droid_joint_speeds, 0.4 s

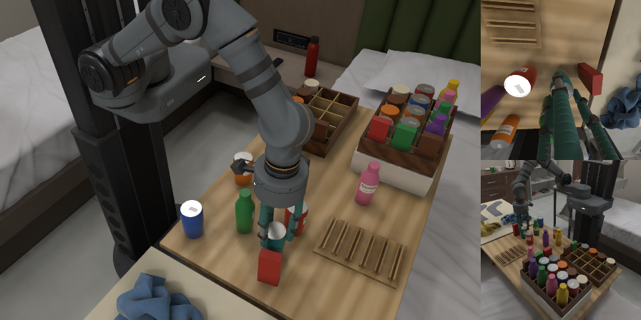R joints 65 -65 45 97 -11 44 -58, 525 -143 882, 0 0 -100, 73 -68 0, 51. Torso joints 786. Base. Camera 719 -603 1562, -38 62 -69, 85 53 0

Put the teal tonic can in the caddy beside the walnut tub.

[-0.10, 0.10, -0.38, 0.00, -0.13, 0.45, -0.15, 0.67, 0.000, 0.000, 0.000, 0.000]
